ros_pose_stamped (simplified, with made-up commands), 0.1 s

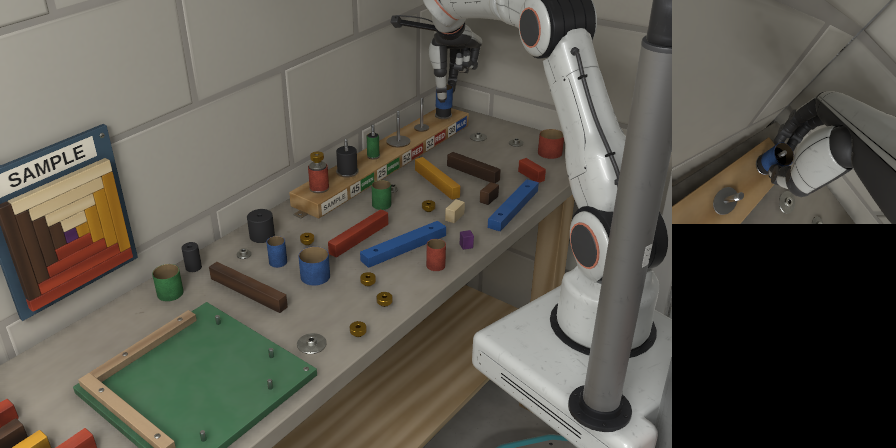R 770 -273 107, 2 0 -100, 62 -79 1, 32, tips 21 40 176, 34 93 177, 8 94 177, -14 61 79, -31 59 72. Base. Camera -517 894 832, 71 -46 -54, -57 -82 -5
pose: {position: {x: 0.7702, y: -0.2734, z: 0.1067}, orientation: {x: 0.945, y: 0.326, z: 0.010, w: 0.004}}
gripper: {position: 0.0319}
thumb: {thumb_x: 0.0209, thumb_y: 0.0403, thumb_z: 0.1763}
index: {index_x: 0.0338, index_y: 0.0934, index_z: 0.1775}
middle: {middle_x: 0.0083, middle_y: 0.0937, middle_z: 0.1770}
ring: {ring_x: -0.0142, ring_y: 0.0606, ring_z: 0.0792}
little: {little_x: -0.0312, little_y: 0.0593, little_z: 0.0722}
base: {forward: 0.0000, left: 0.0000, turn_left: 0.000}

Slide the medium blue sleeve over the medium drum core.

pose: {position: {x: 0.7701, y: -0.2737, z: 0.1006}, orientation: {x: 0.945, y: 0.326, z: 0.009, w: 0.004}}
gripper: {position: 0.0171}
thumb: {thumb_x: 0.0223, thumb_y: 0.0581, thumb_z: 0.1719}
index: {index_x: 0.0320, index_y: 0.0847, index_z: 0.1757}
middle: {middle_x: 0.0082, middle_y: 0.0862, middle_z: 0.1740}
ring: {ring_x: -0.0147, ring_y: 0.0603, ring_z: 0.0792}
little: {little_x: -0.0304, little_y: 0.0588, little_z: 0.0726}
